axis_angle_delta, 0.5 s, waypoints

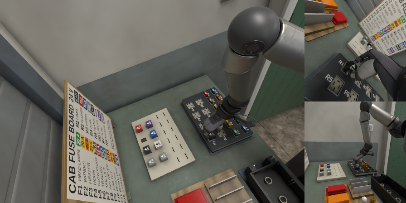R 324 -286 63, 0 0 -100, 100 -1 0, 14, tips 12 20 104, 12 56 105, 6 38 54, -8 36 48. Base. Camera 548 -10 737, -7 -64 -77, -93 33 -19

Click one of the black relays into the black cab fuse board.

position: 0.0 0.0 -1.1; rotation: 0.53 0.74 0.42 0.1; gripper: 0.0; thumb: 0.4 3.3 -1.4; index: 0.6 -3.1 -1.4; middle: 0.0 0.0 0.0; ring: 0.0 0.0 -0.1
base: 0.0 0.0 0.0
